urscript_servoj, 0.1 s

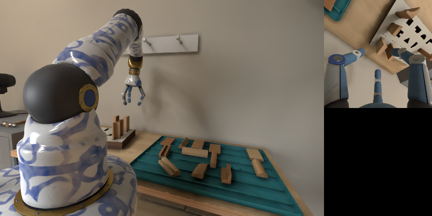R joints -5 47 25 59 -12 74 -82, 624 209 209, 2 13 -99, -30 95 12, 69, tips 0 -42 147, 36 21 147, -37 21 146. Torso joints 587. Base. Camera -145 -261 314, 93 35 -15, 35 -93 3
servoj([-0.0959, 0.8188, 0.4289, 1.0227, -0.2049, 1.2876, -1.4292])
rq_move(132)
set_thumb([0.000, -0.042, 0.147])
set_index([0.036, 0.021, 0.147])
set_middle([-0.037, 0.021, 0.146])
set_torso([0.587])
set_base([0.000, 0.000, 0.0000])

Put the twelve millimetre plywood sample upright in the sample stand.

servoj([-0.0611, 0.7843, 0.3615, 1.0816, -0.1658, 1.2450, -1.2096])
rq_move(131)
set_index([0.037, 0.022, 0.147])
set_middle([-0.037, 0.022, 0.146])
set_base([0.000, 0.000, -0.0003])
